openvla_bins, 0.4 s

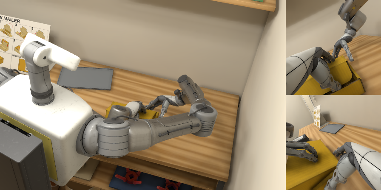R 47 96 1750, -64 77 7, -46 -45 77, 104, tips 9 -10 133, 25 111 135, 6 113 136, -11 113 131. L -13 115 1673, 22 57 79, -27 81 -52, 77, tips 11 -7 135, 25 -99 136, 6 -102 136, -11 -106 132. Base. Camera 2111, 6 -74 -67

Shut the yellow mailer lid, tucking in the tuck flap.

128 128 128 128 128 128 255 128 128 128 128 128 128 128 128 128 128 128 128 126 132 123 111 124 131 185 128 128 128 128 129 128 128 128 128 128 128 128 128 128 128
